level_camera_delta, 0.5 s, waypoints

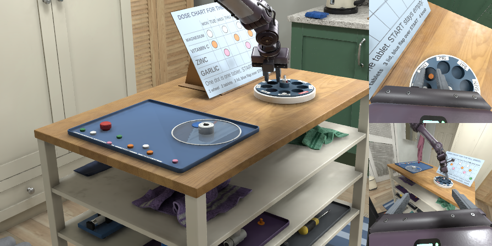R 691 380 1489, -96 23 16, 10 -28 96, 110. L 268 515 1743, 17 83 53, 95 0 -31, 27. Base. Camera 564, -1 36 93, 100 4 0

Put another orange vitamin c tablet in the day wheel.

R500500500 L500500494500484499484 B500500500
